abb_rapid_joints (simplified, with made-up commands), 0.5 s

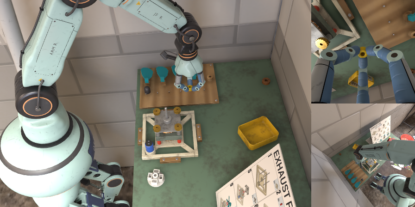R joints -2 20 110 0 41 -14, 448 15 123, 2 0 -100, 96 27 2, 12, tips 0 -15 146, 12 7 146, -11 6 146. Torso joints 275. Base. Camera 215 -779 1035, 8 64 -77, 96 -25 -10
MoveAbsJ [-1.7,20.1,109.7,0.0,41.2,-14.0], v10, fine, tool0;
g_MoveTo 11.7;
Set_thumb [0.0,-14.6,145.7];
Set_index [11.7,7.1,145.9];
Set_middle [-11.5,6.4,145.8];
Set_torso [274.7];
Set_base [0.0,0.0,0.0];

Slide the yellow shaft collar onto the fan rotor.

MoveAbsJ [7.5,5.0,121.6,1.7,45.3,-23.8], v300, fine, tool0;
g_MoveTo 0.0;
Set_thumb [0.0,-2.8,139.8];
Set_index [-2.9,-1.9,137.2];
Set_middle [2.5,-2.4,136.8];
Set_base [0.0,0.1,0.0];
